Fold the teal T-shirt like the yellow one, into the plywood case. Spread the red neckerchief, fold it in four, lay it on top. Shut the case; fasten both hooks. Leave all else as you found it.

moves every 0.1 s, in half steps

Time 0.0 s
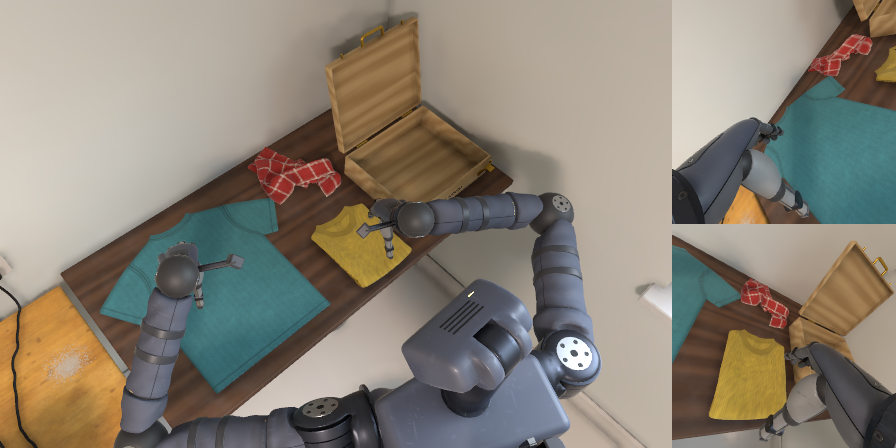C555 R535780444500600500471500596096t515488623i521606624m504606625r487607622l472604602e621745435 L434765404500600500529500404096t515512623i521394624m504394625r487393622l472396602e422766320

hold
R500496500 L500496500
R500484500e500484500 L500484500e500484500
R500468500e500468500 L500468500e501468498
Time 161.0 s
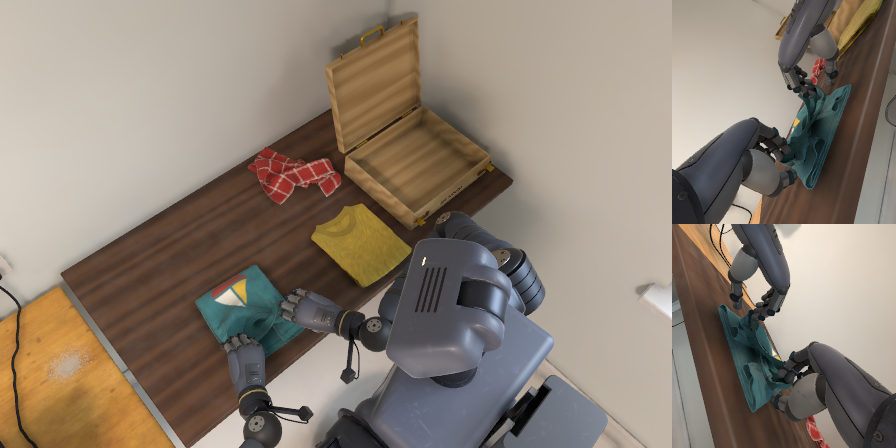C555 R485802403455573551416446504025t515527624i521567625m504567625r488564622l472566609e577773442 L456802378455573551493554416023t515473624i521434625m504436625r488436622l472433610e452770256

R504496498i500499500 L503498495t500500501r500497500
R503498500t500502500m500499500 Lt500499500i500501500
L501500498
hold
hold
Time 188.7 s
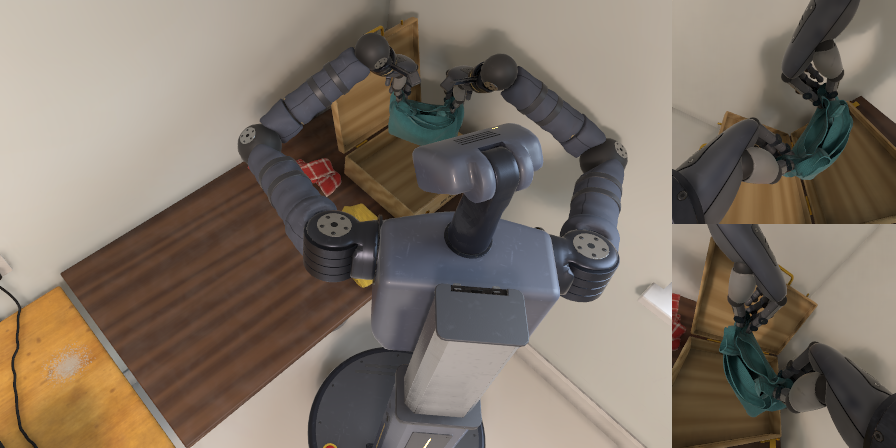C555 R577741513499600504471495596000t516536625i522552626m503550624r488547621l472549609e652732462 L546741519504600504433505426000t517458625i523444627m503448624r487453622l472451609e466733469

hold
hold
hold
hold
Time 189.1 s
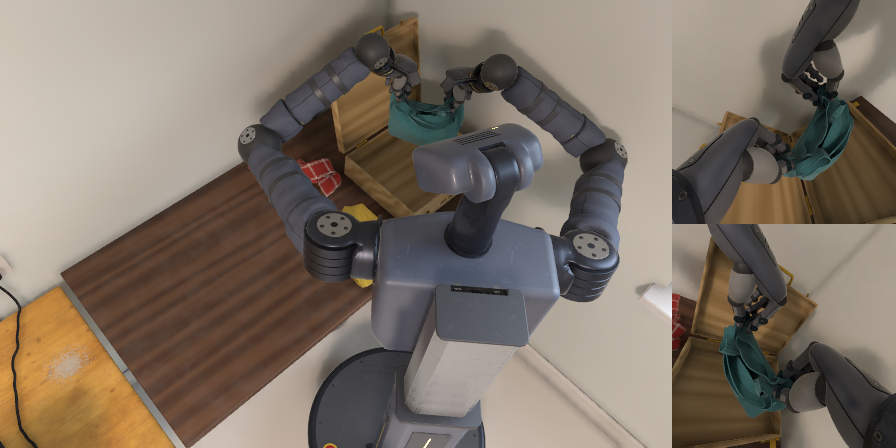C555 R577741513499600504471495596000t516536625i522552626m503550624r488547621l472549609e652732462 L546741519504600504433505426000t517458625i523444627m503448624r487453622l472451609e466733469

hold
hold
hold
hold
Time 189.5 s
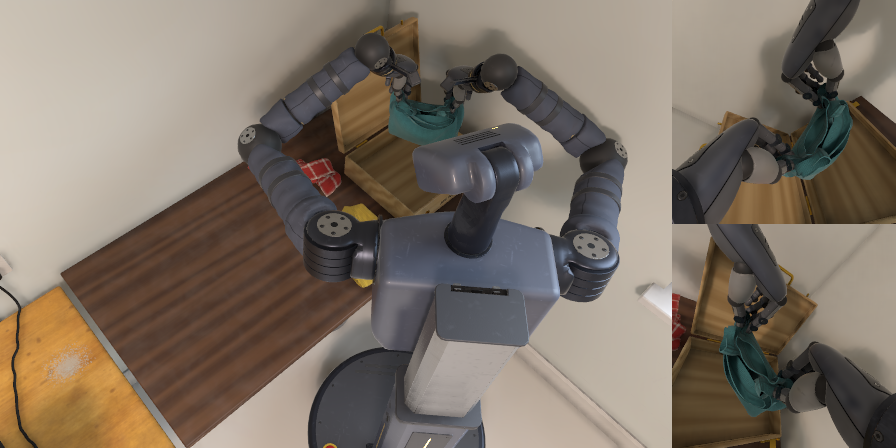C555 R577741513499600504471495596000t516536625i522552626m503550624r488547621l472549609e652732462 L546741519504600504433505426000t517458625i523444627m503448624r487453622l472451609e466733469

hold
hold
hold
hold
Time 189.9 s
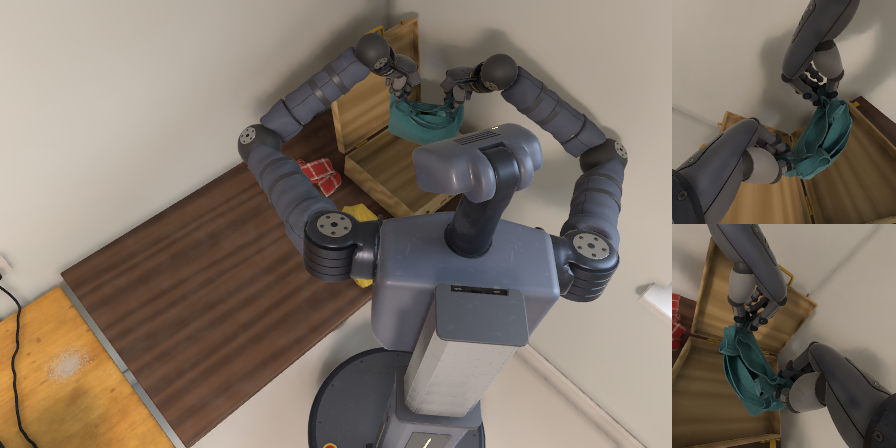C555 R577741513499600504471495596000t516536625i522552626m503550624r488547621l472549609e652732462 L546741519504600504433505426000t517458625i523444627m503448624r487453622l472451609e466733469

R500500503500494500500 L500500497500494500500
R501500508500488500500 L498500496500488500500
R501500513500484500500 L497500493500484500500
R501500516500482500500 L497500493500482500500
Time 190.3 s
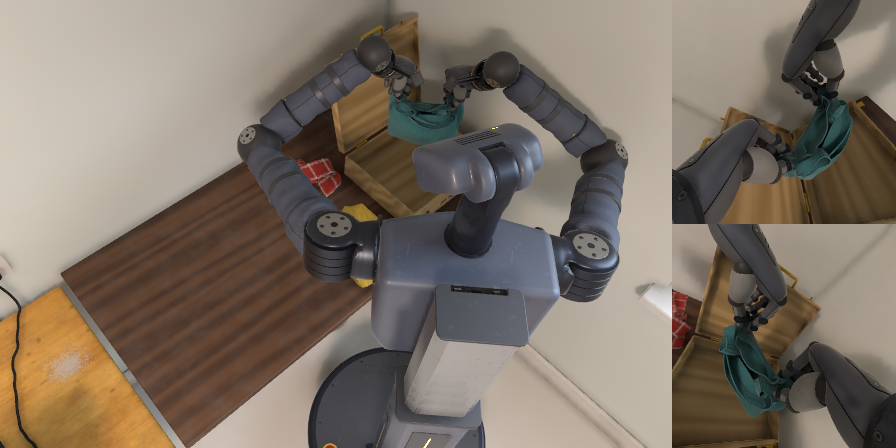C555 R577741514498600504463496593000t516536625i522552626m503550624r488547621l472549609e652732462 L546741519503600504439505421000t517458625i523444627m503448624r487453622l472451609e465733469

R501500516500480500500 L499500494500480500500
R500500517500478500500 L499500494500478500500
R499500519500476500500 L500500493500476500500
R498502520500474500500 L500502493500474500500
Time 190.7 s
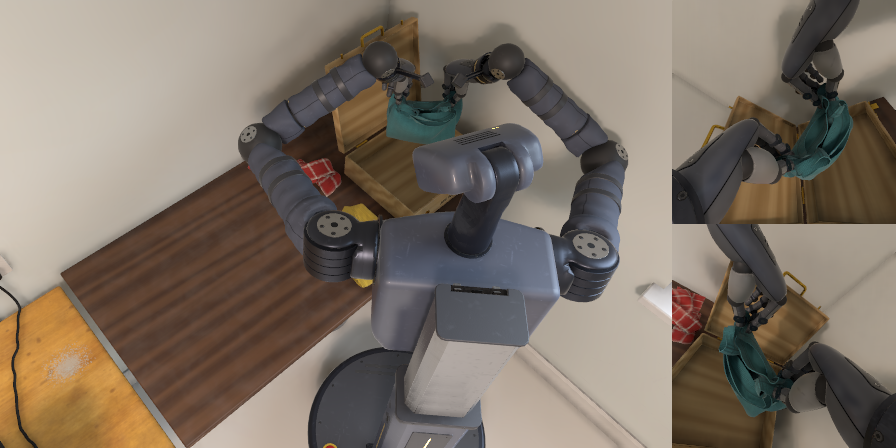C555 R577742518498600504448496585000t516536625i522553626m503550624r488547621l472549609e653733462 L546742517503600504453505412000t517458625i523444627m503448625r487453622l472451609e466733469

R498502520502474501500m502492496 L500502493500474500500
R497502522502474501500 L500502493500474500500
R497504522500474500500 L502504494499474502500
R496504524500472500500 L502506494499472502500
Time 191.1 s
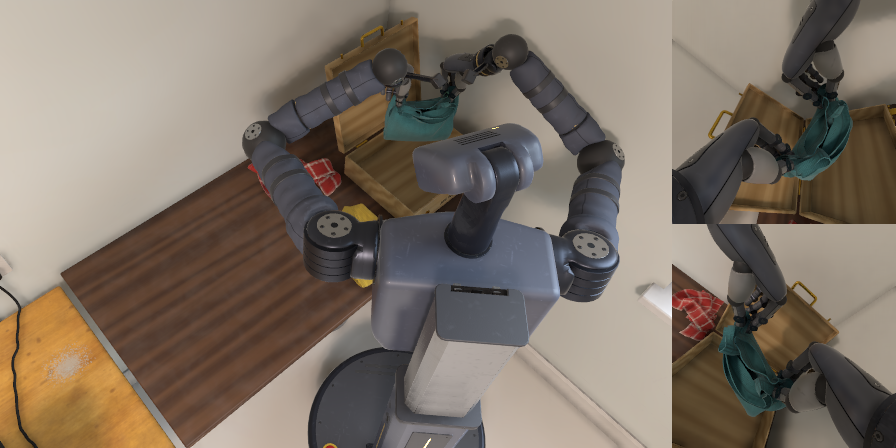C555 R576742523497600503432496573000t517536625i522553626m505550624r488547621l472549609e651733463 L546742516502600505472505404000t516458625i523444627m503448625r487453622l472451609e469732470

R496506524500472500500 L503506495500472500500
R494506523500474500500 L503506495500474500500
R492508521502474501500 L503508495502474501500
R491512520502474501500 L505512496502474501500e516484509
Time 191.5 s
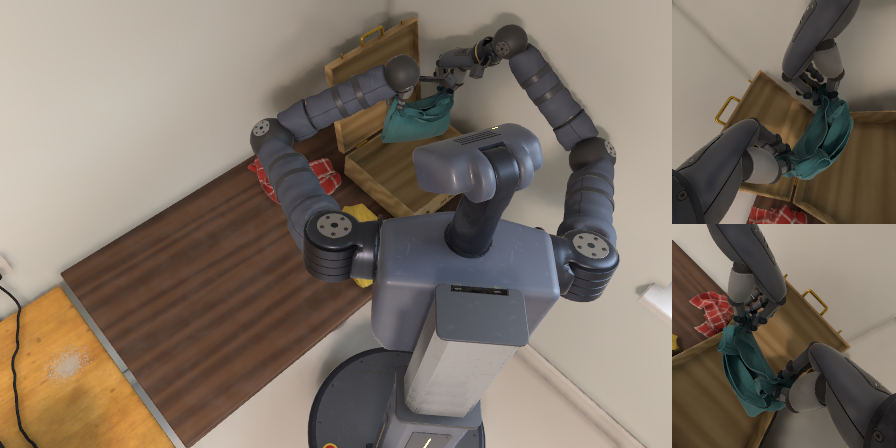C555 R575744528496600503418495558000t517537625i522553626m505550624r488547621l472549609e646733465 L546744515501600505493505400000t516458625i523444627m503448625r487453622l472451609e473732472

R492516519500476500500 L505514496500476500500e510474507
R493516517500478500500 L505516496499478502500e505472506
R491516516500478500500 L505518496499480502500e508476506
R491516516501480498500 L504516498500480500500e507478505
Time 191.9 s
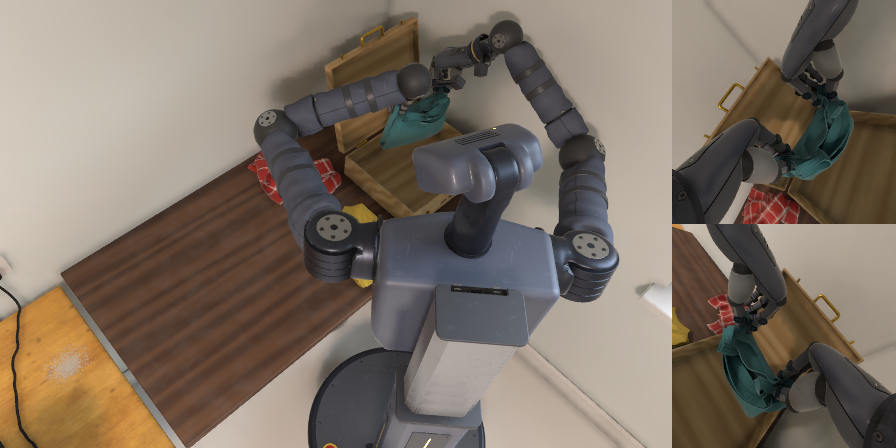C555 R573748532496600502409495542000t517537625i522553626m505550624r488547621l472549609e641733467 L548748514499600505510505401000t516458625i523444627m503448625r487453622l472451609e475726474

R494516513501484498500 L504514498500482500500e507480505
R494514508500488500500 L503514500500486500500e505488503
R497506505500492500500
L501500498500498500500
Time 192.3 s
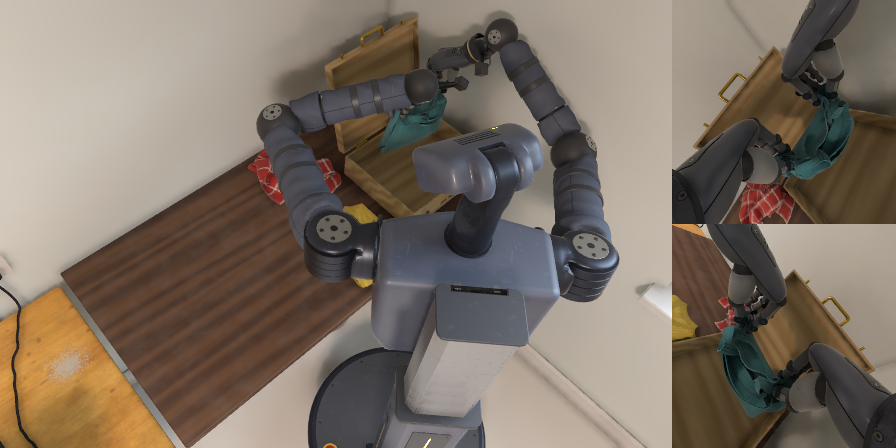C555 R572750535496600501406496533000t517537625i522553626m505550624r488547621l472549609e637733468 L548750514499600505520505402000t516458625i523444627m503448625r487453622l472451609e476723474

R500500500
hold
L500500500
hold
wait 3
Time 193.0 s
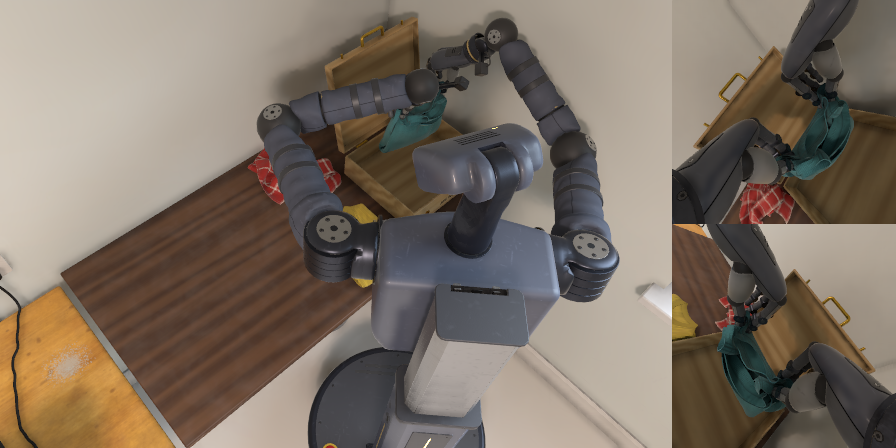C555 R572750535496600502406496533000t517537625i522553626m505550624r488547621l472549609e637733468 L548750514499600505520505402000t516458625i523444627m503448625r487453622l472451609e476724475

R497508505 L495508504
R492516509 L492518509
R489522512 L489522512
R492524511 L489524512
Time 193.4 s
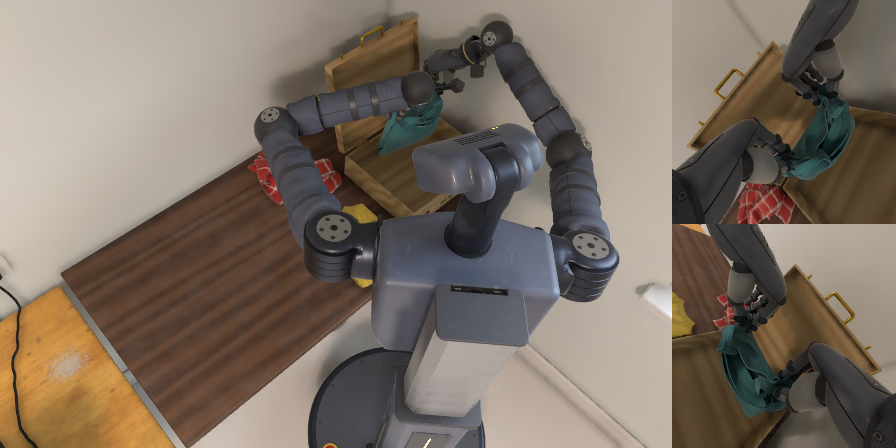C555 R570754537496600501406496533000t517537625i522553626m505550624r488547621l472549609e635733468 L546754516499600505520505402000t516458625i523444627m503448625r487453622l472451609e475725474

R492524509 L493526510
R492526509 L494526508
R494528508 L494526505
R497530505 L494530505
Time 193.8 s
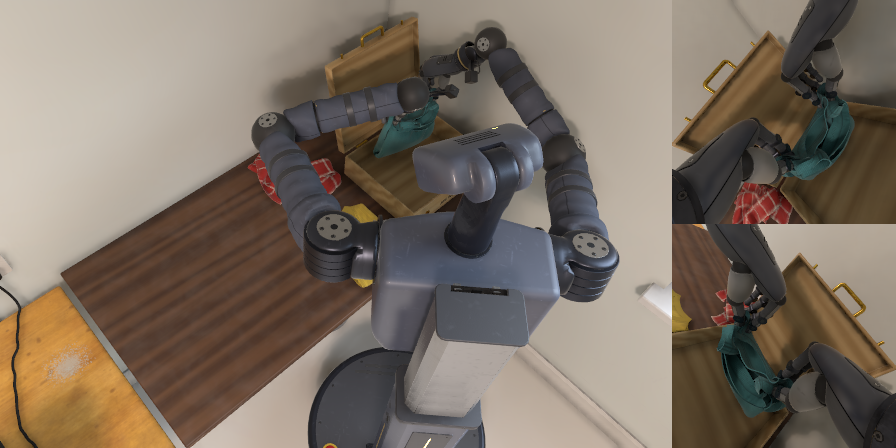C555 R568760539496600501406496533000t517537625i522553626m505550624r488547621l472549609e632736468 L545760518499600505520505402000t516458625i523444627m503448625r487453622l472451609e473729473

R496530502 L497530505
R498530503 L499530502
R500530500 L501532498
R503532495 L503532495e501510498
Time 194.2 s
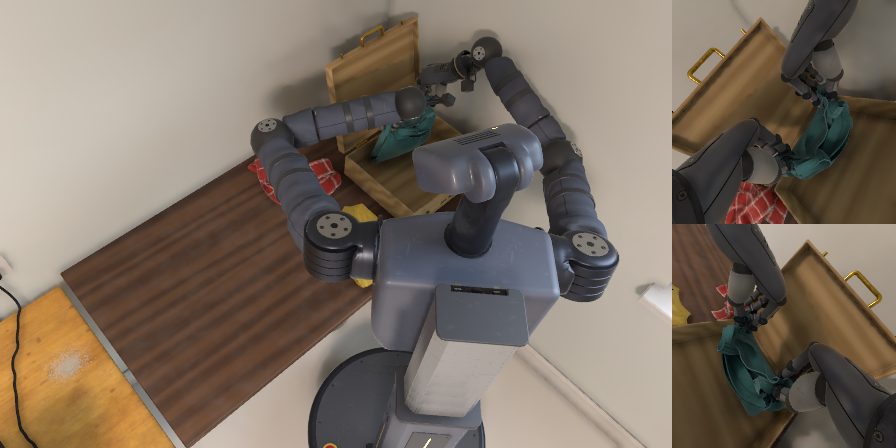C555 R568767539496600502406496533000t517537625i522553626m505550624r488547621l472549609e632739468 L545767518499600505520505402000t516458625i523444627m503448625r487453622l472451609e472732472

R510532490 L510532490
R514530483 L514530483
R519530479 L518530478
R520530478e533522484 L519530477
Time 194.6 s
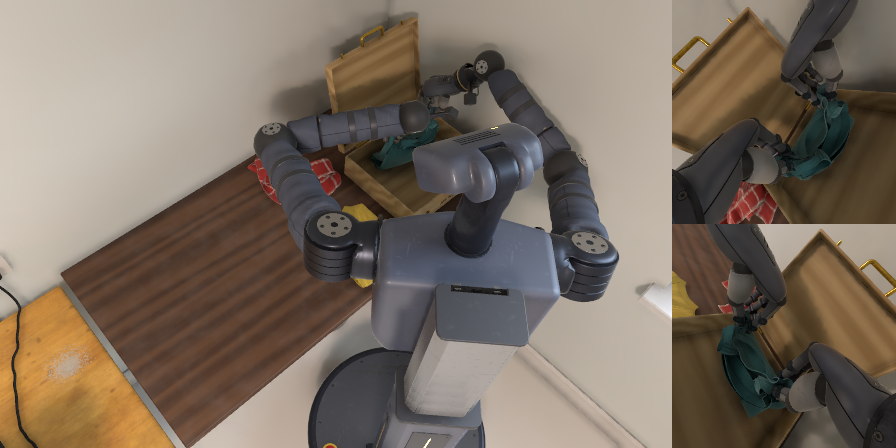C555 R571774535496600502406496533000t517537625i522553626m505550624r488547621l472549609e637745465 L548774515499600505520505402000t516458625i523444627m503448625r487453622l472451609e474735472

R520530478e534520482 L519530477
R519530477 L520528478
R519530477 L520528478
R519526479 L518528478
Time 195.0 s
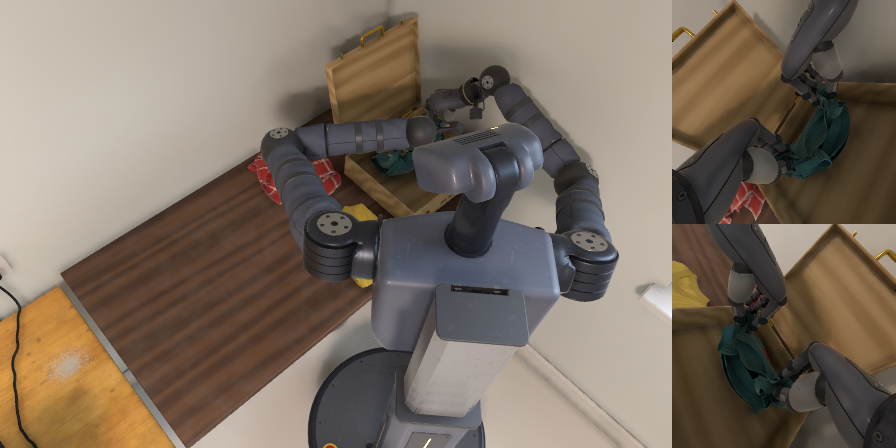C555 R576781530496600502406496533000t517537625i522553626m505550624r488547621l472549609e643750461 L552781510499600505520505402000t516458625i523444627m503448625r487453622l472451609e477740472

R519526479 L518526478
R516526480 L518526478
R515526481 L516526480
R514526483 L516526484e513510502
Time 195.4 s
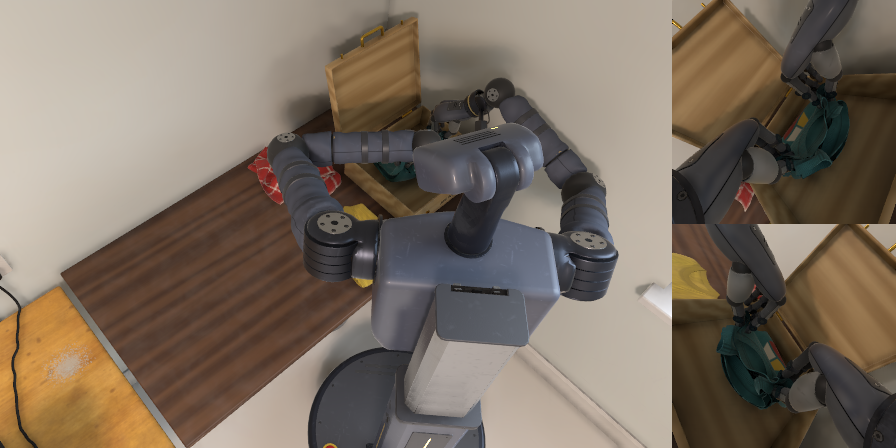C555 R579787526496600502406496533000t517537625i522553626m505550624r488547621l472549609e648754457 L556787505499600505520505402000t516458625i523444627m503448625r487453622l472451609e480744472

R513528485 L513526485
R512528486 L512526486
R511526488 L511526488
R508524489 L510526490
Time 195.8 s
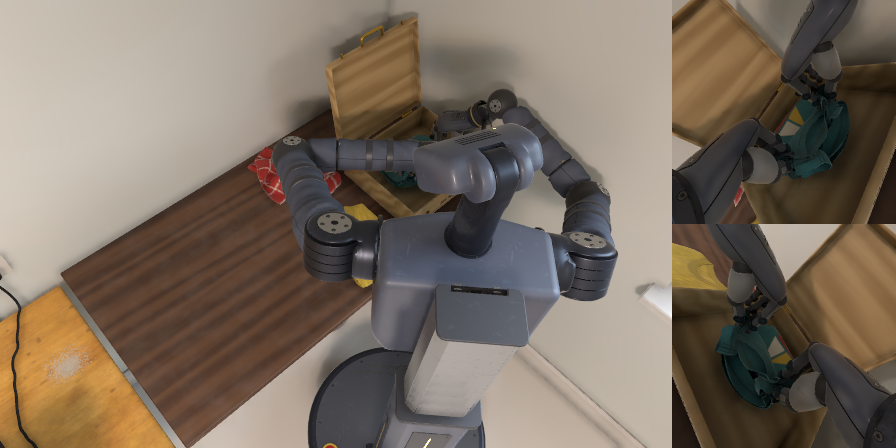C555 R582793523496600502406496533000t517537625i522553626m505550624r488547621l472549609e651758454 L559793502499600505520505402000t516458625i523444627m503448625r487453622l472451609e483746472

R507524490 L507524490
R507522493 L506522492
R507520493 L505520493
R505516493 L505518493
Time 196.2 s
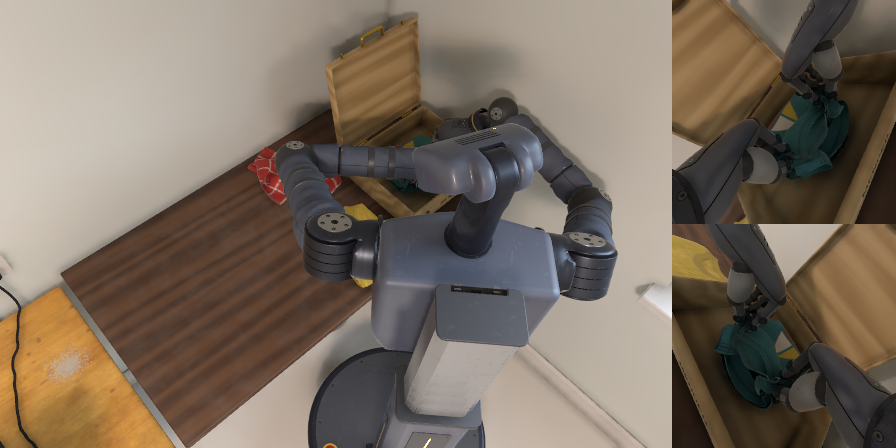C555 R583798521496600502406496533000t517537625i522553626m505550624r488547621l472549609e653760451 L560797501499600505520505402000t516458625i523444627m503448625r487453622l472451609e484750472

R502510497
hold
hold
L500500500
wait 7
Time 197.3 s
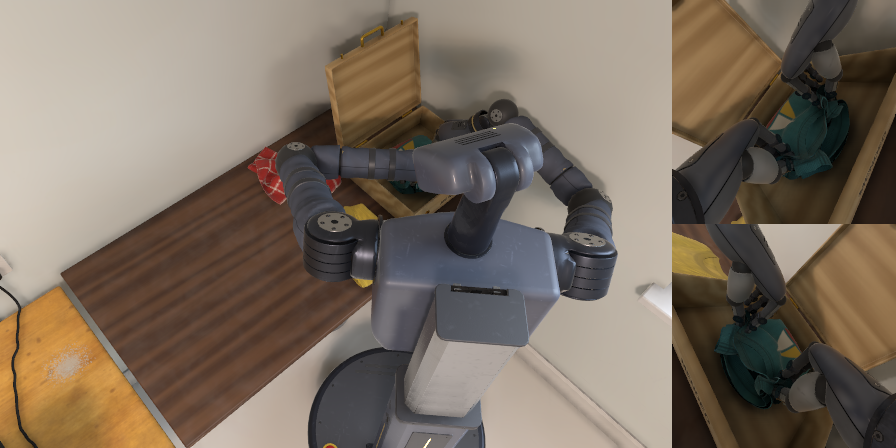C555 R584798521496600502406496533000t517537625i522553626m505550624r488547621l472549609e653761451 L560798500499600505520505402000t516458625i523444627m503448625r487453622l472451609e485750471

R499504502 L499504502
R498510503 L497510500
R498514503 L496514499
R498516506 L496516499
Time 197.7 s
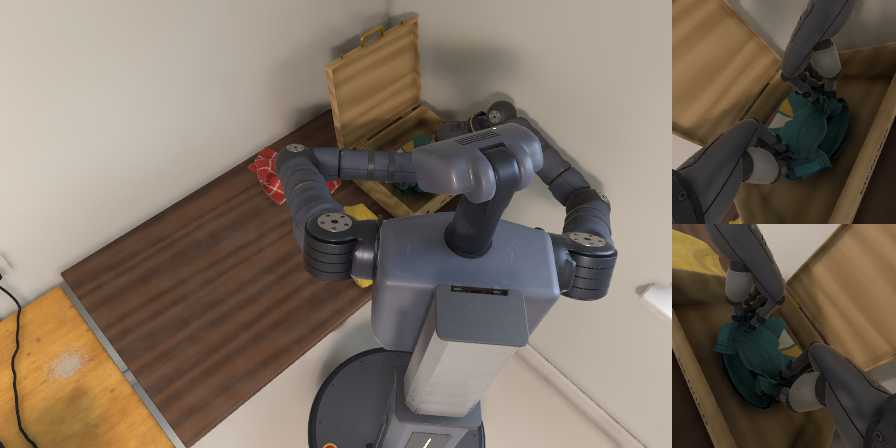C555 R583801522496600502406496533000t517537625i522553626m505550624r488547621l472549609e652761451 L560801501499600505520505402000t516458625i523444627m503448625r487453622l472451609e484751471

R498516506 L497516500
R498516506 L497516500e498500499
R499514504 L497514500
R499512504 L497512500
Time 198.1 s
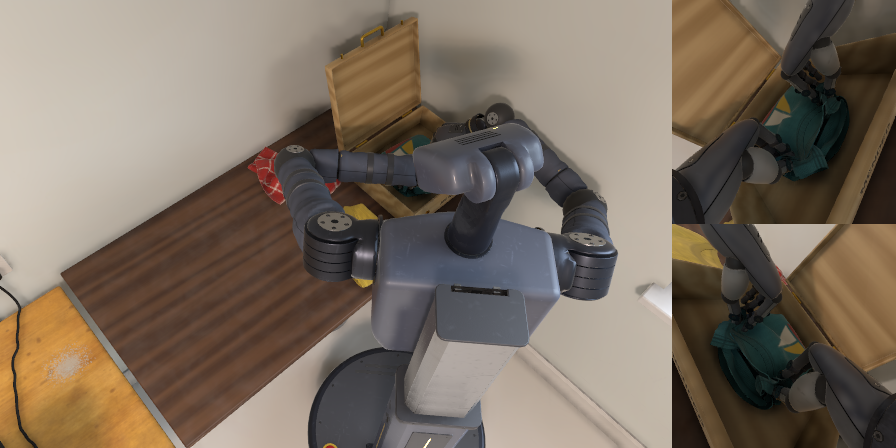C555 R583803523496600502406496533000t517537625i522553626m505550624r488547621l472549609e651762451 L559804501499600505520506402000t516458625i523444627m503448625r487453622l472451609e484752471

hold
R499506502 L497504500
hold
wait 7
R499500502
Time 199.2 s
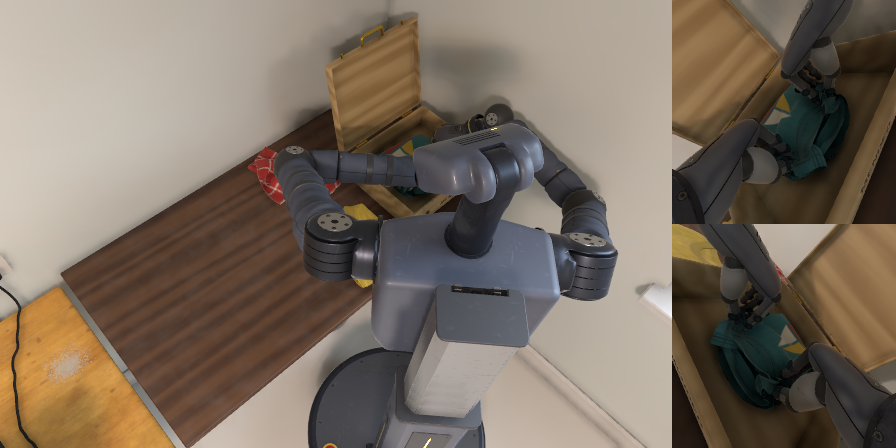C555 R583804523496600502406496533000t517537625i522553626m505550624r488547621l472549609e650762451 L559804500499600506520506402000t516458625i523444627m503448625r487453622l472451609e484752470

hold
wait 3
R502504501t503535482i497477489m499495496r499502501l499502500 Lt504466481i496522490m501507496r500498500l499498501
Rt500516493i499494497m499507500r499512502l498510501 Lt501487493i497505497m501496499r500492500l498491501
R503506502t498492499i499514500m499515501r499522501l499522501 Lt500513499i499486500m501487500r499474502l499480501
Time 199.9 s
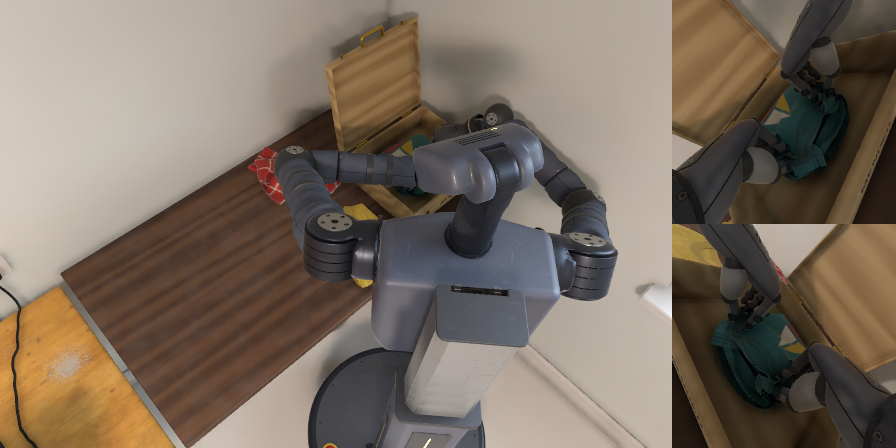C555 R583804523496600502406496533000t517537624i522554627m504551624r487551622l471552610e650762451 L559804500499600506520506402000t516458624i522443627m503446624r487451621l471448610e484752470

Rt498482500i499520499m500519501r499523500l501521500 Lt499523501i499483499m501483501r499475500l500479500
Rt498478500i499521498m500517500r501516499l501514499 L500502500t500527501i499482498m501482501r500482500
Ri499517497m501518500r501508499l501508499 Lt499518500i499487497r501493499l501492499
Rt500495500i499511498m501514500l501506499 Lt500505500i500495499m500495500l501494499
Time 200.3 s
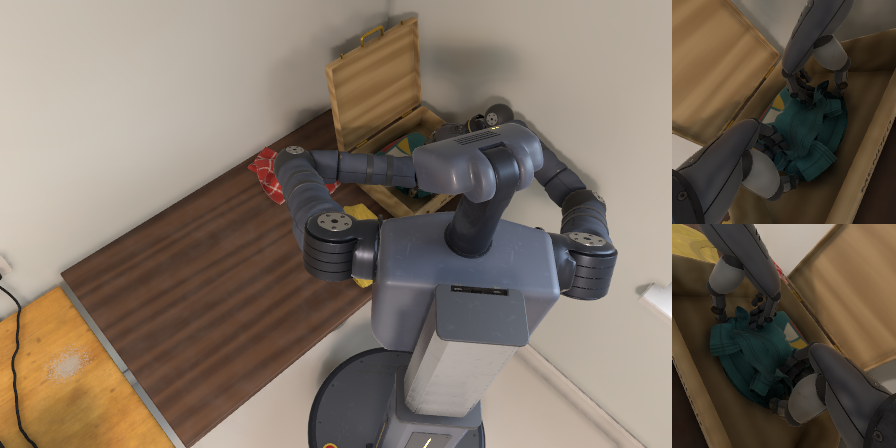C555 R583804524496600502406496533041t514518624i521575624m504572624r487573622l472573610e650762451 L559804500499600505520505402041t515482624i521425625m505426625r487426622l471428610e484752470

R498500499t500501501i500507499m501510501 Lt500499500i500501500
Ri501499501 L500500500i500503501
R500500500i501495502m500502501
R502500501i500494502m499500501 L500500497
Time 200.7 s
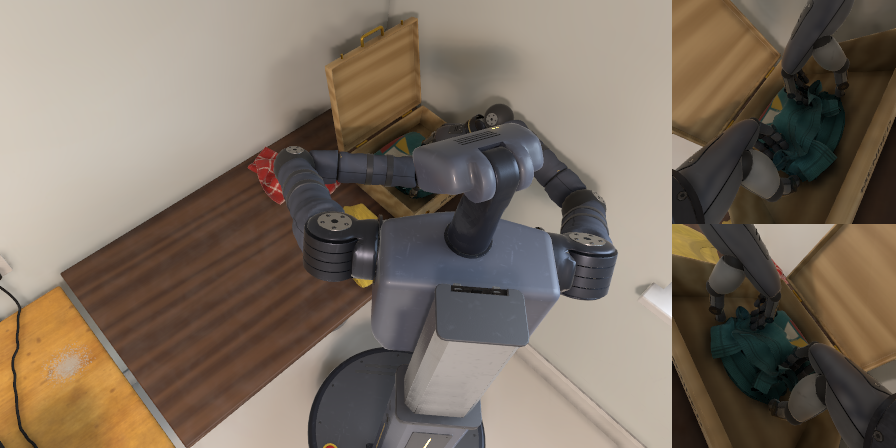C555 R583804523496600502406496533046t515519625i521579625m505581625r488574622l473577609e650762451 L559804500499600505520505402041t515481624i521425625m504426625r488425622l472423609e484752470

Ri500495501m499498501
R503500500m499497501 L500500497500498500500
R504500501i500497500m500496501
R504502501499498502500m500496500
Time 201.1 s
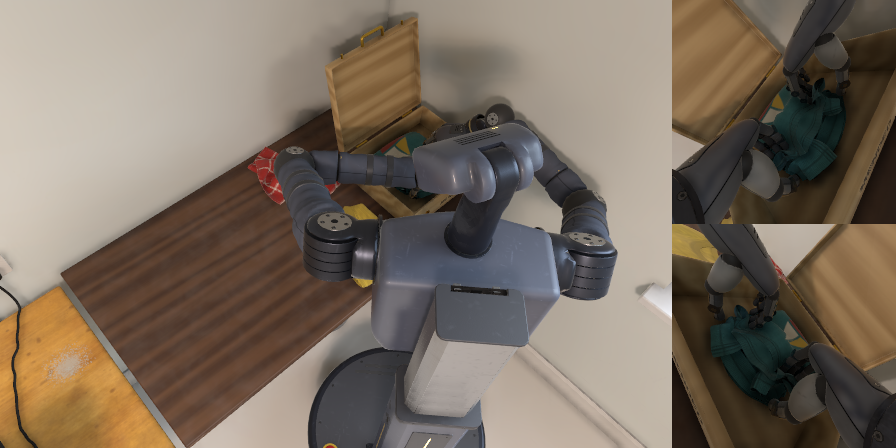C555 R583804524496600502406496533042t515519625i521574626m504578626r488574622l473577609e651762451 L559804500499600505521505402040t515481624i521426625m504426625r488425622l472423609e484753470

Rm500496500 L500500497
hold
R502500501m500497499
Ri500500499
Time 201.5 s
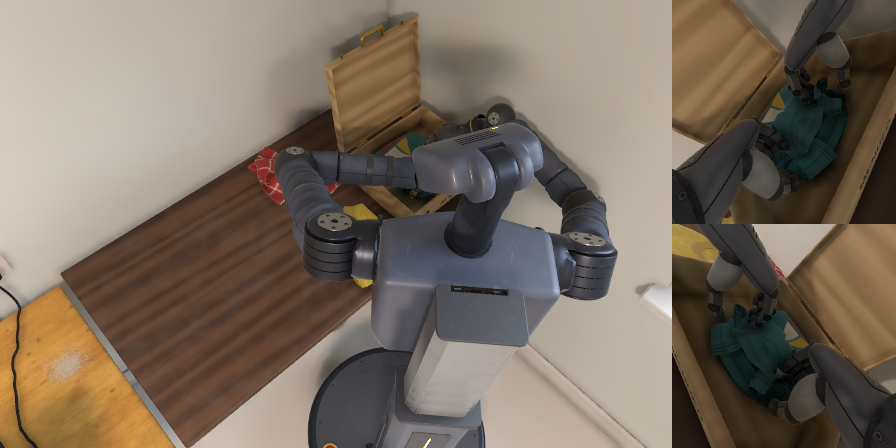C555 R584804524495600501405495532040t515519625i521573626m504575626r488574622l473577609e651762451 L559804500499600505521505402040t515481624i521426625m504426625r488425622l472423609e484753470

hold
Ri500501500
hold
hold
Ri500501500
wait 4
R501488498 L501486498
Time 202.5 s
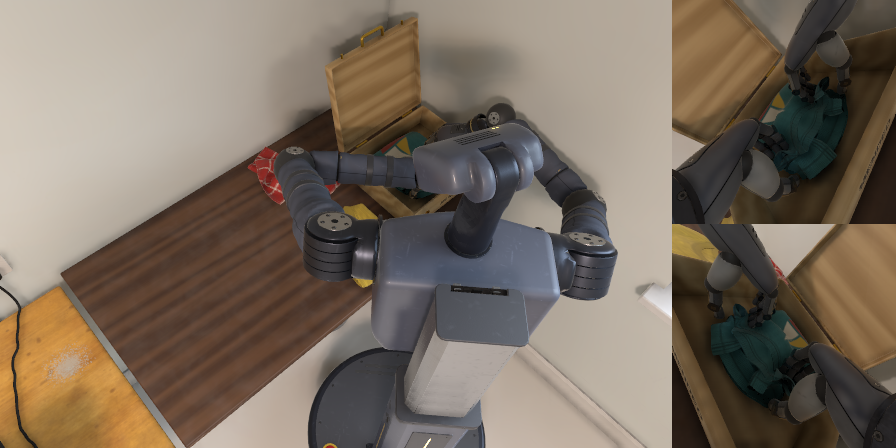C555 R584804524495600501405495532040t515519625i521574625m504574625r488574622l473577609e651762451 L559804500499600505521505402040t515481624i521426625m504426625r488425622l472423609e484753470

R501474498500502497500m500500501 L500474497
R501464498 L500464497500502500500
R502460497m500501500 L501458496
R502454497 L499454494
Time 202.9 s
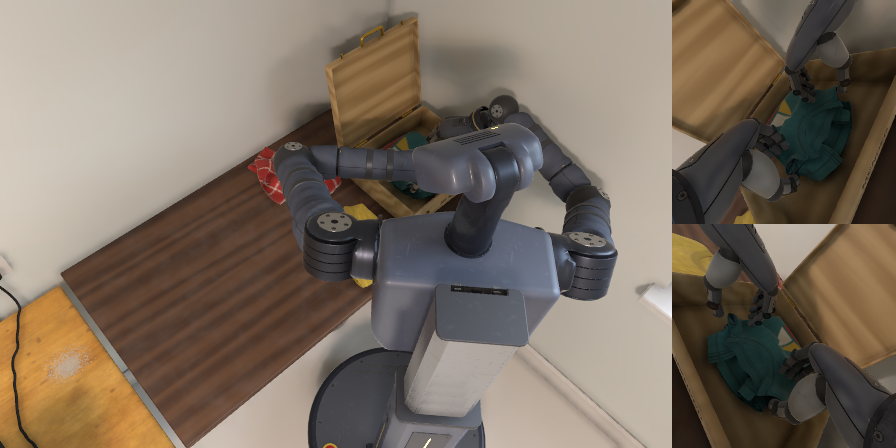C555 R584796523497600501406496533040t515519625i521574625m504574625r488574622l473577609e652760452 L559796499499600505520505402040t515481624i521426625m504426625r488425622l472423609e483750471

R505452496 L500452493e500476510
R505452496 L500452493e502472511
R505452493 L501452491
R505452493 L500454490
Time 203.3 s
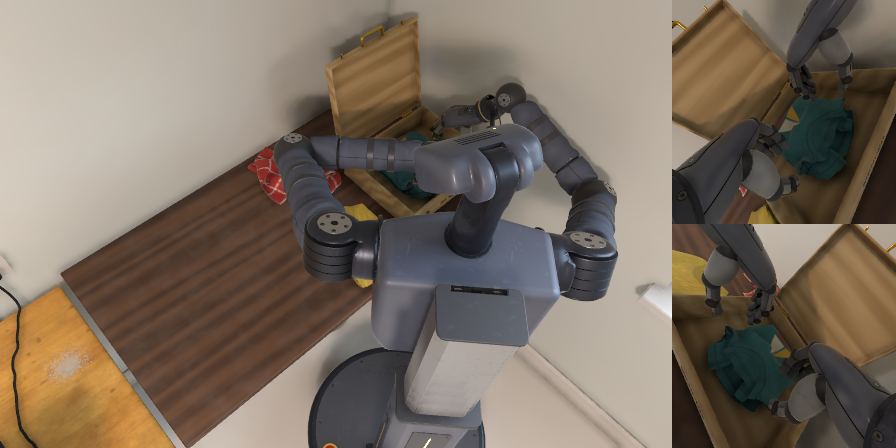C555 R585785522496600501406496533041t515519625i521574625m504575625r488574622l473577609e654756453 L559785497499600505520506402040t515481624i521426625m504426625r488425622l472423609e484745473

R505458493 L500458490e503468509
R505464493 L500464490e501454513
R503472495 L500472493e502454511
R502484497 L501484496e501476506
